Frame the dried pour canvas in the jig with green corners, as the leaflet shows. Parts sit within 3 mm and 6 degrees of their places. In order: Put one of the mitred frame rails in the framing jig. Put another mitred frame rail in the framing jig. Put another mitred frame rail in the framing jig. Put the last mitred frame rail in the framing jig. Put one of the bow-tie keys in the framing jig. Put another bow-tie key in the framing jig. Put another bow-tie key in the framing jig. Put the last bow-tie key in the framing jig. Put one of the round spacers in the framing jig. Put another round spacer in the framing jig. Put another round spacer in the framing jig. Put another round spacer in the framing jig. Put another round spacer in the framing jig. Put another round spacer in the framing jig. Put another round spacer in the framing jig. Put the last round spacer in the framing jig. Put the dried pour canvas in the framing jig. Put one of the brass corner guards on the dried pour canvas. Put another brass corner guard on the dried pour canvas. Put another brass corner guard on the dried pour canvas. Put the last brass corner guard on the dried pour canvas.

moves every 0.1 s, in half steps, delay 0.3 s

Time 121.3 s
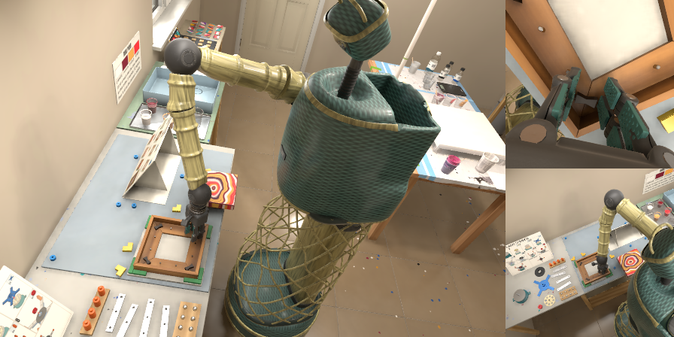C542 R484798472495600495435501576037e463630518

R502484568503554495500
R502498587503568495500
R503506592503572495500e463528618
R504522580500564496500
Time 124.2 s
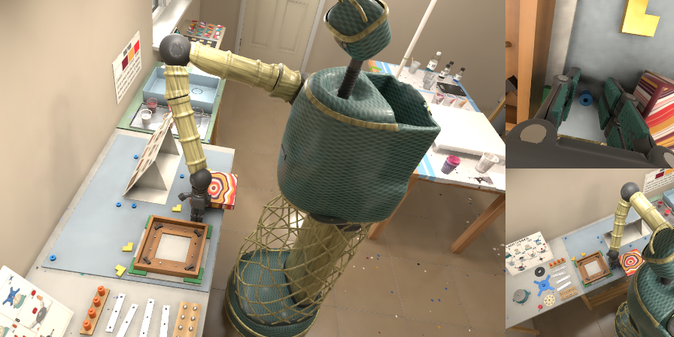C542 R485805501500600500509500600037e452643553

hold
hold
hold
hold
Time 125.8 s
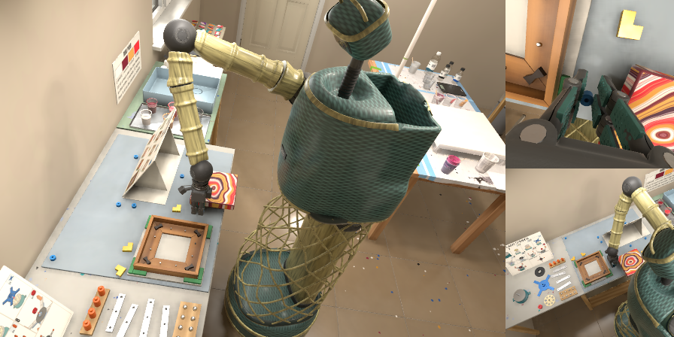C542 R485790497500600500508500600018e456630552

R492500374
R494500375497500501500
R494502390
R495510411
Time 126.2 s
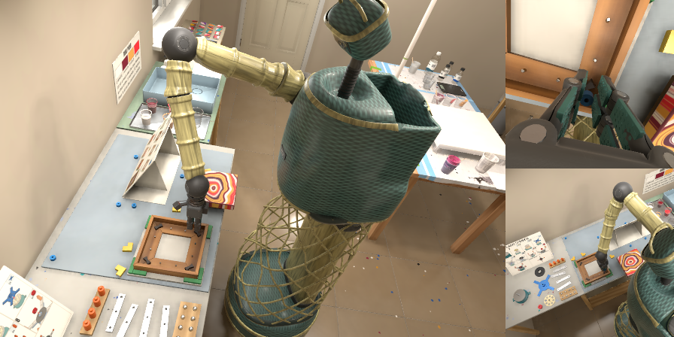C542 R483789473500600501508499600018e458629535

R497522446
R497532475
R498524492
R499508497499500502500
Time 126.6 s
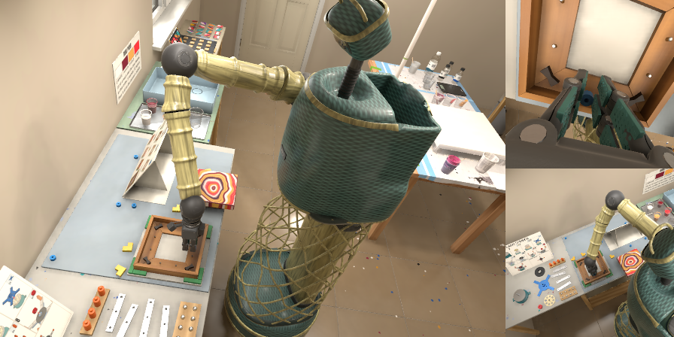C542 R482791451500600500508500600018e460635521

R502500501
hold
hold
hold
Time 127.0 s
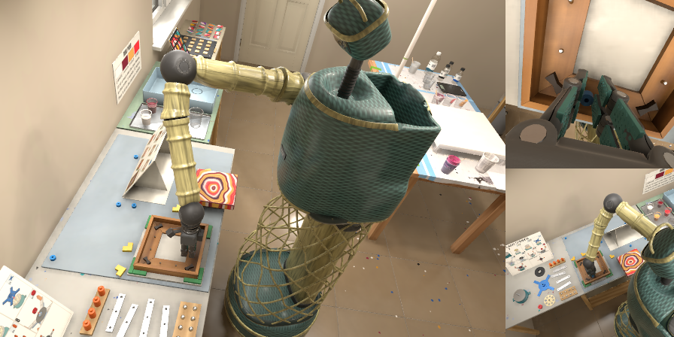C542 R482795448499600499508501600018e460640518

R499500502
hold
hold
R499508497
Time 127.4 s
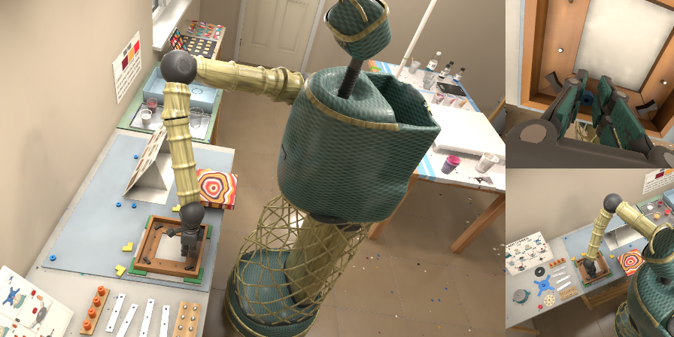C542 R482795449499600499508501600018e460640517

R499516497501502498500
R499516497
R498512499
R500508500
hold
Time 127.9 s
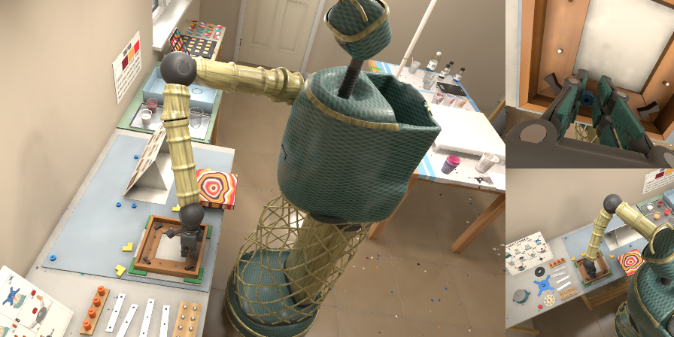C542 R482797448500600500509500600018e459642517

hold
hold
hold
hold
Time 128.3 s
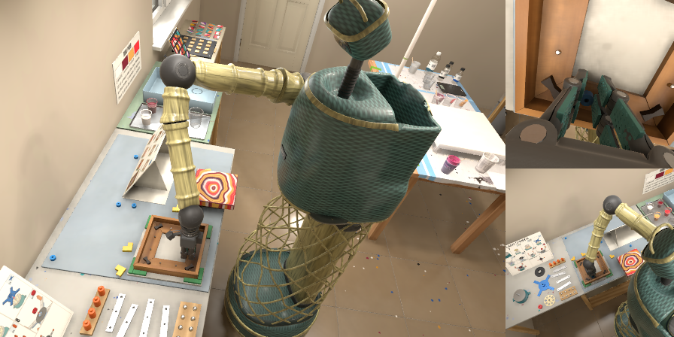C542 R482798448500600500509500600018e459643517

R501498498
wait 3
R500504500
R500506500500500500510
hold
hold
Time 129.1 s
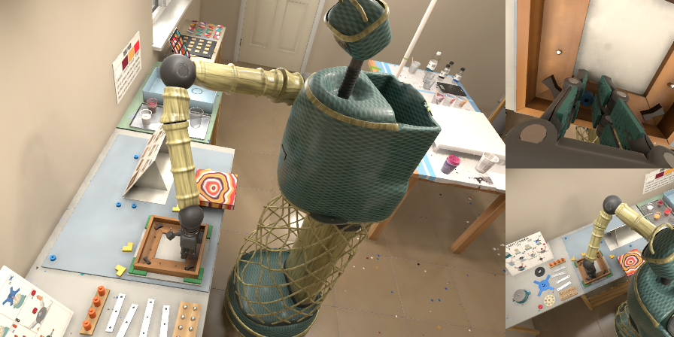C542 R482798448500600500509500600018e459643517

hold
R500496500
R500474500
R501452503
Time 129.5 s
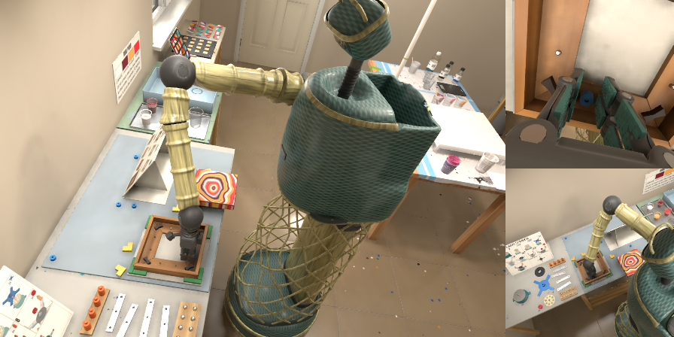C542 R482799448500600500509500600029e459644516

R503450518500506500500
R506462539500514500500
R504476571500526500500
R507484601500536500503
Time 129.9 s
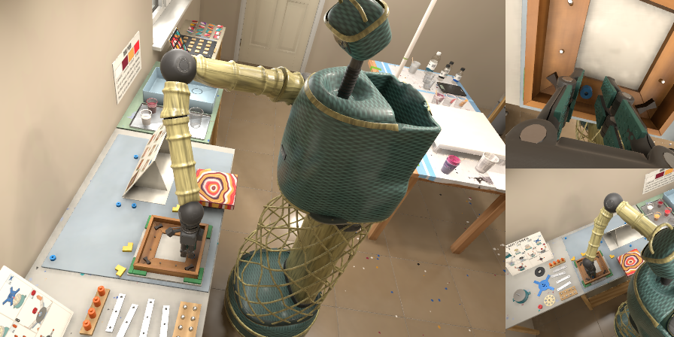C542 R482792449500600500510500600029e460640518

R509486620500544500500
R512486626500546500500
R510488630501546498500
R510490630501546498500
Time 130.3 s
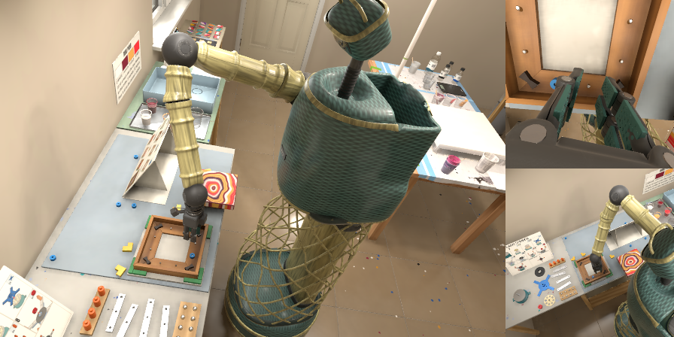C542 R483787467499600499531501595032e459630529

R509492631501548498500
R510496630503548499500
R510498630503546499500e504516651
R511498628500546500503e515520659
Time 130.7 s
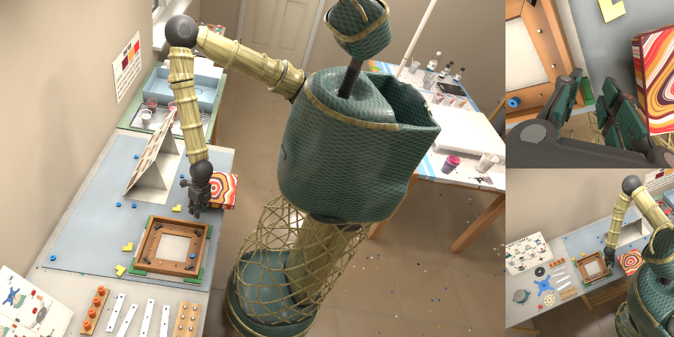C542 R486784495500600499563501578032e457625551

R511500628500548500500e527516659
R510500627503546499500e540514658
R510500627503546499500
R510500627503546499500
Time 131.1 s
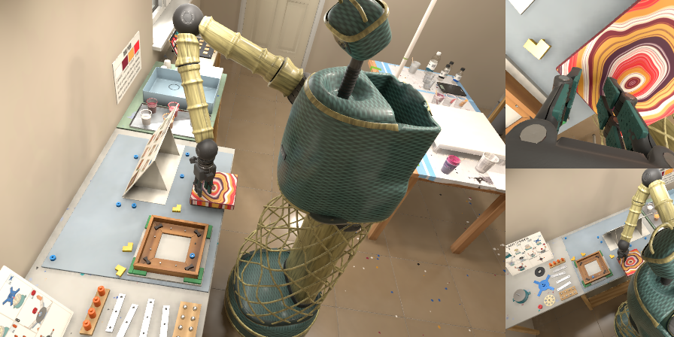C542 R488784524500600499586501550035e459628585

R510500627503546499500
R510500622502544501500e595506645
R518512602502536501500e586522623
R530526576503526499500e561536586
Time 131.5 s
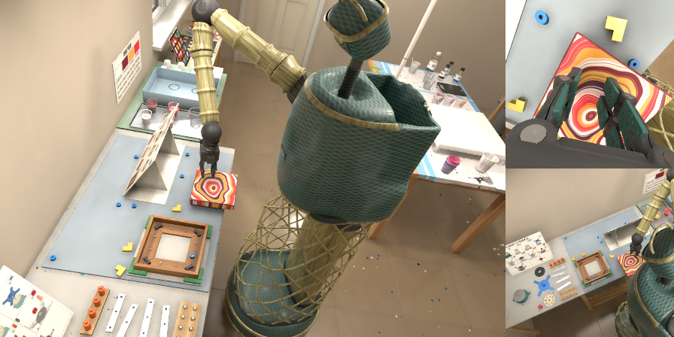C542 R490784553500600499599500517035e471630621

R538536545503514499500
R541542521
R540542511
R535534508
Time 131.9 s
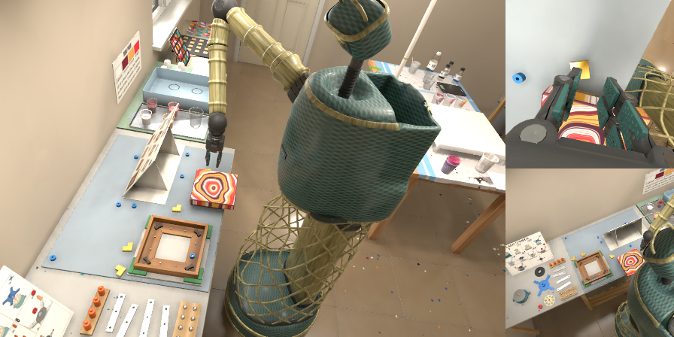C542 R496788573500600499600500492035e490635647

R521518504
hold
R499500497
hold
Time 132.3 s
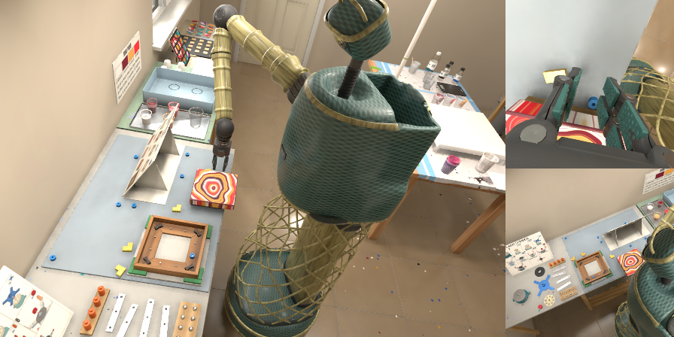C542 R504796576500600500600500492035e492647654

hold
hold
R508510491
R516520482
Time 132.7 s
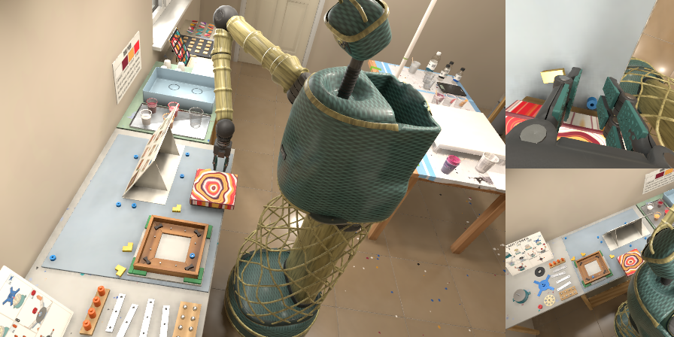C542 R504796576500600500600500492035e492648654

R517524480500502500500
R516524482
R511524486
R505522489
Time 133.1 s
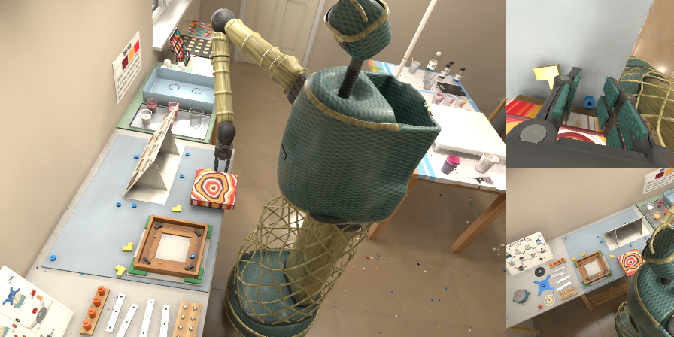C542 R506799574500600500600500492035e490651653

R502514494
hold
hold
R501498498500500500465
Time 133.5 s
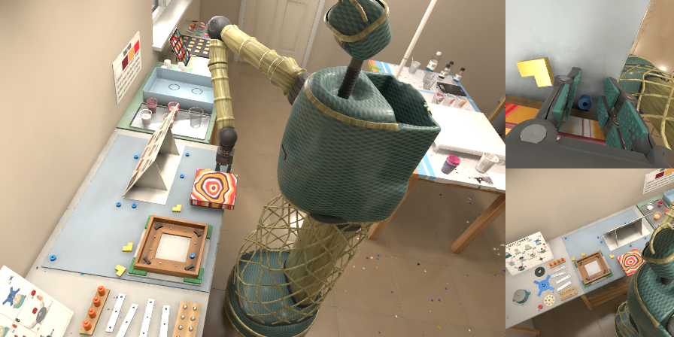C542 R508805570500600500600500491035e486659650

hold
R500500500
hold
hold
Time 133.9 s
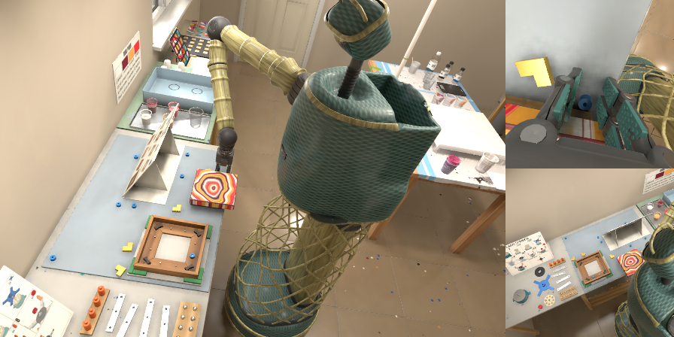C542 R508805570500600500600500491025e486659650

hold
R497482512
R492464523e534458529
R473450523
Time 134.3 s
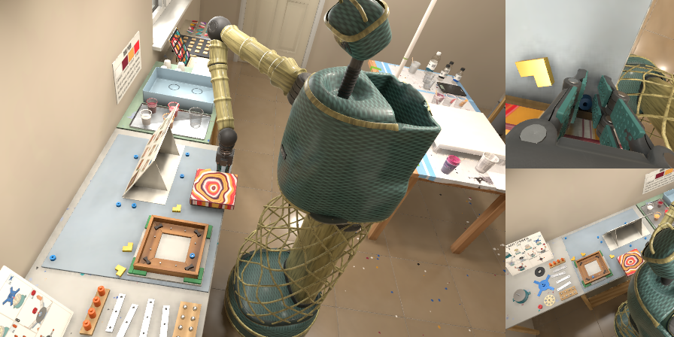C542 R508805570500600500600500491019e486659650

R453442518
R437432503
R434432484
R449452458
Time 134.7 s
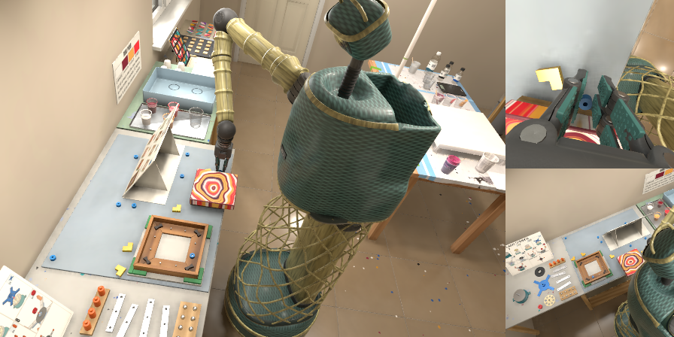C542 R504796575500600499600500491019e492651654

R466476434
R476494407
R480500383e420524406
R483504373
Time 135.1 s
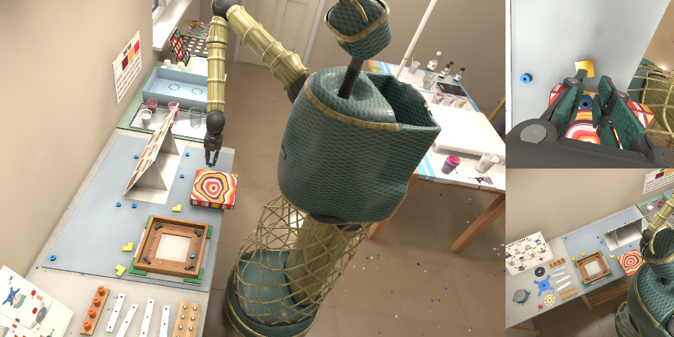C542 R492784569500600500600500491019e489632646

R483504371
R483502371
R483502371
R481504372e454520386
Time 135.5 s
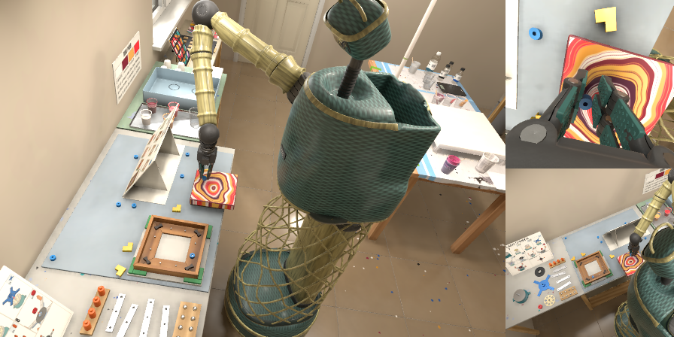C542 R487784544500600501600500491019e472635624

R480504371499498502500e461518390
R480504371
R481504372
R481502372
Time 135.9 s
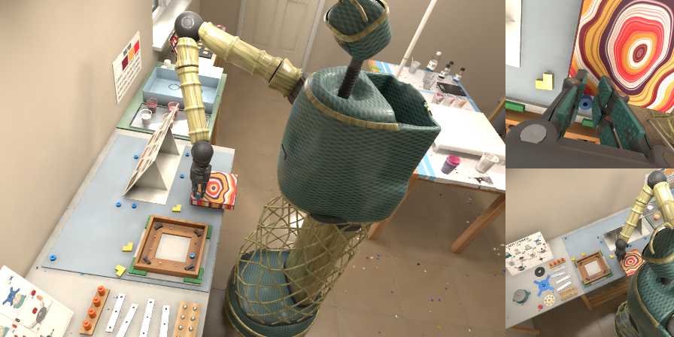C542 R483785515500600501600500491019e458639597

R481502372
R479504373
R480504371e496528405
R481504372
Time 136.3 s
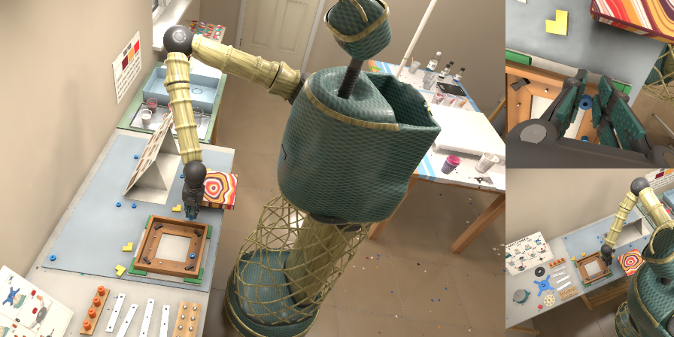C542 R479786486500600501600500492019e452642570

R479504376
R483510392
R487518416
R491532451
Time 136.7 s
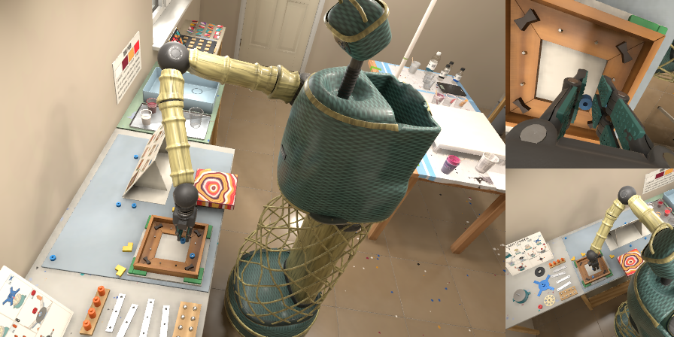C542 R475787461500600501600500492019e452648548

R492540479
R496528495
R497510501499500502500
hold
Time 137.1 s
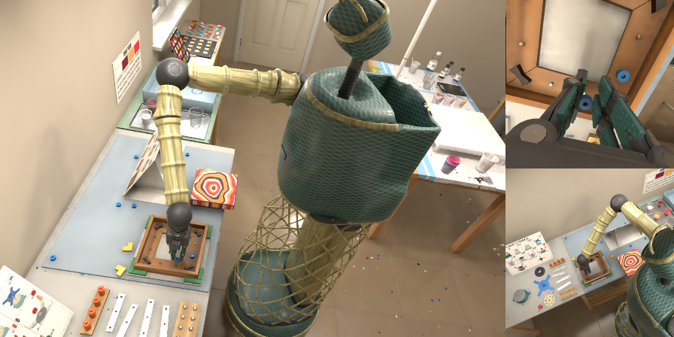C542 R473792442500600500600500492019e453656533

R502500501
hold
R500506500
R500512500498502499500
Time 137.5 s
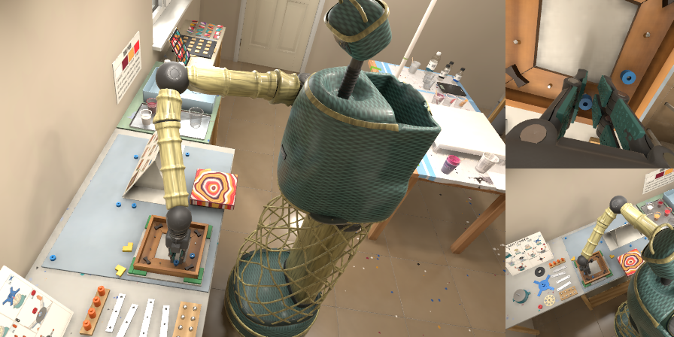C542 R472795442499600500600501492019e453658532

R500514500
R500510500
R500508500
R500508500
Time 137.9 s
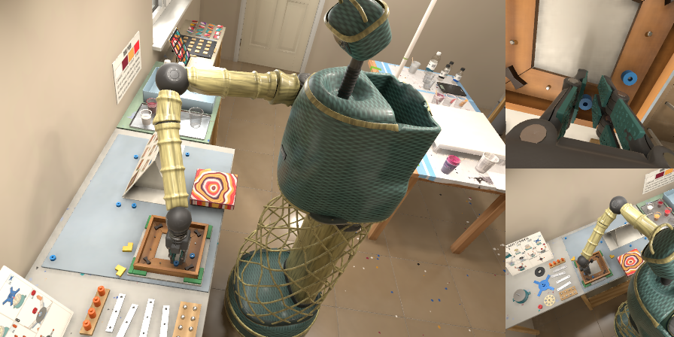C542 R472796442500600499600500491019e453659532

hold
hold
R500500500
hold
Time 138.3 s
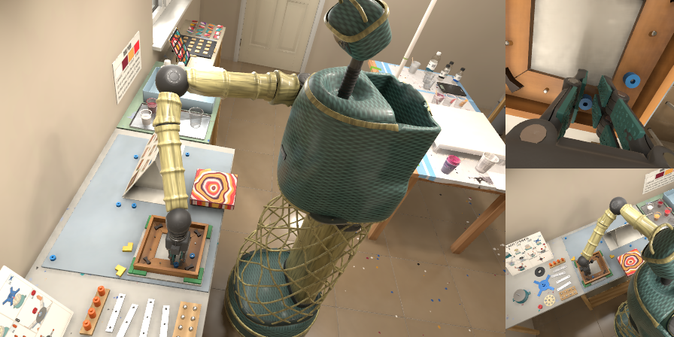C542 R472798442500600499600500491019e453661532

hold
R500502500
R500506500500500500510
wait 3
R500496500
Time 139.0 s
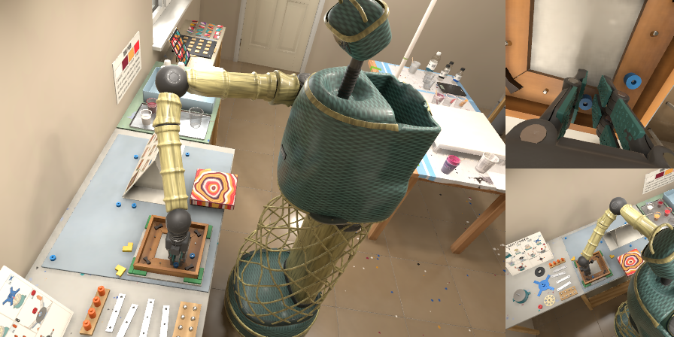C542 R472799442500600499600500491021e453662531

R500474500
R499454502
R487456513
R473472528500502500500
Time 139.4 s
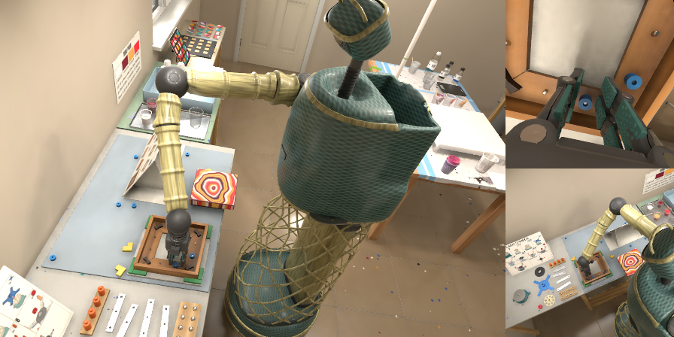C542 R472799442500600499600500491029e453662531

R446488551500506500500
R426498572500508500503
R414500583501510498500
R408498589501510498500
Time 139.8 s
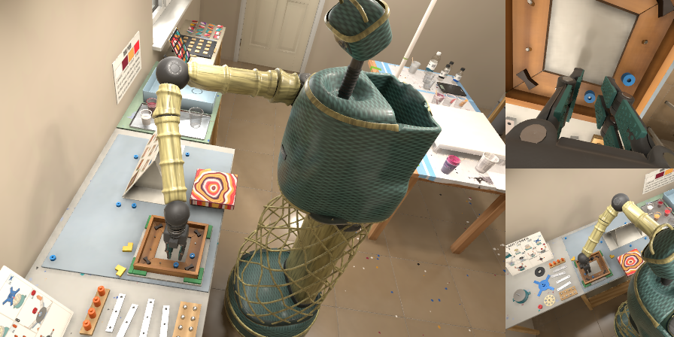C542 R469791445500600499600500490029e452655537

R407500590500510500500
R406500589500510500500
R406500589502510501500
R406500589502508501500
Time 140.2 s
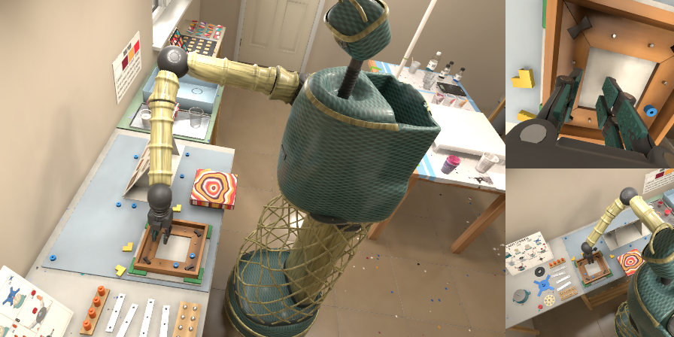C542 R451790462500600499599500483032e450654555

R408500589500508500503
R408500589500510500500
R406500589502510501500
R409500587502510501500
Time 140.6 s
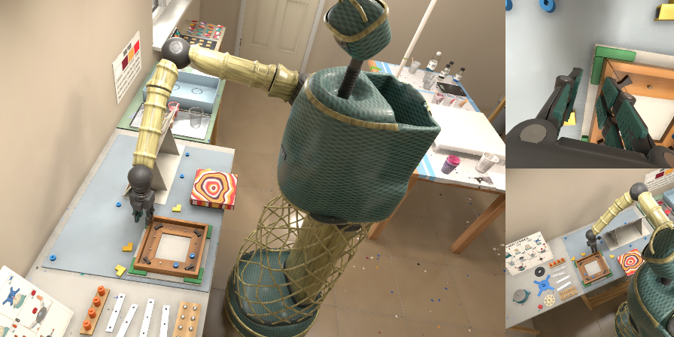C542 R430790483500600499597500476032e451655573

R421506576502508501500
R439514559500506500500
R461528535
R483538515501502503500
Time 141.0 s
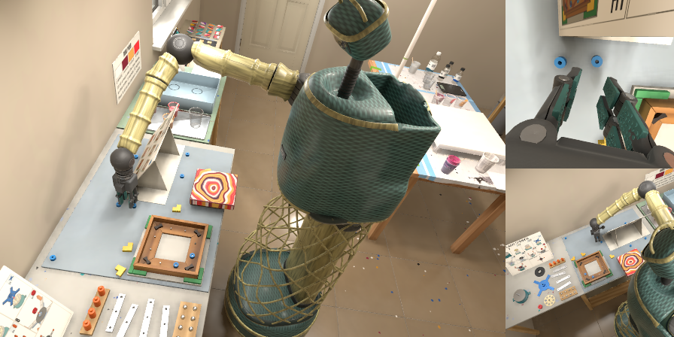C542 R412790500500600500595500470035e453658587

R496528502
hold
hold
hold
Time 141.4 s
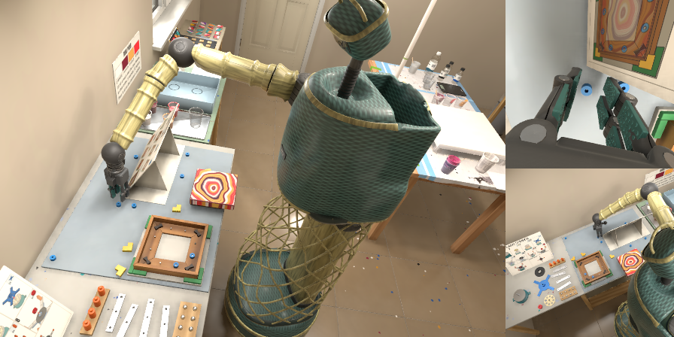C542 R400795512501600499594499466035e453663591

R500514496
R503528492501500498500
R503532492
R500528496
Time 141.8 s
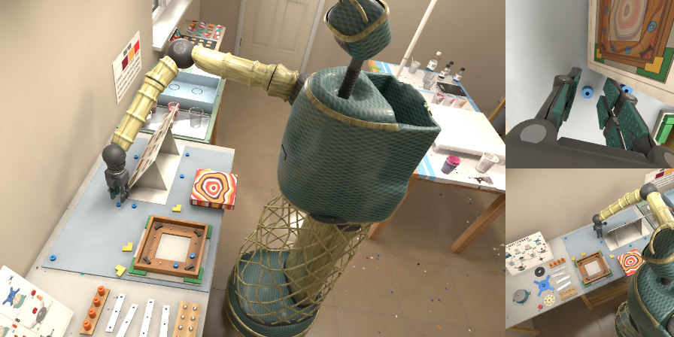C542 R400797512500600500594500466035e453664590

R500518500
hold
hold
R500498500500500500465
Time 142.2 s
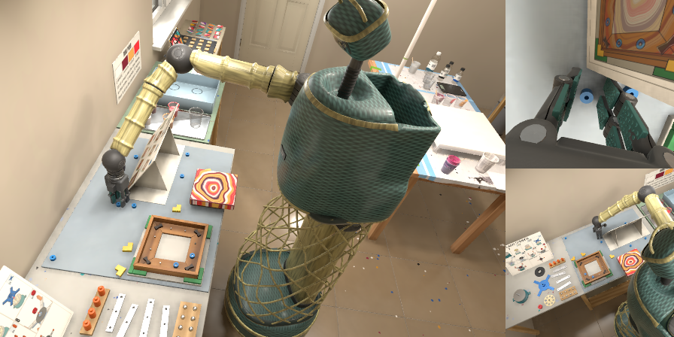C542 R400804511501600500594499466035e452668587

hold
hold
hold
hold
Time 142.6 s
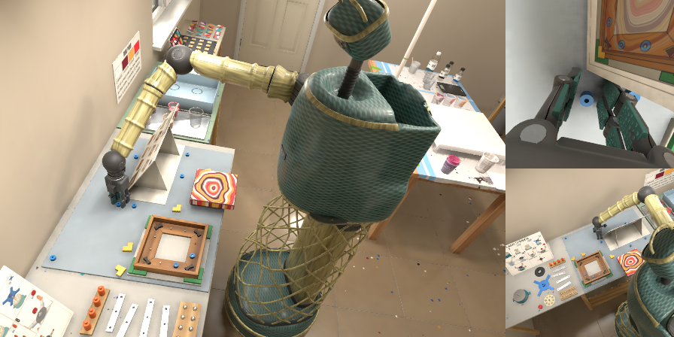C542 R400805511501600500594500466032e452669587

hold
R503474499
R504448498500502500500
R507440493500506500500
R516446482500512500500
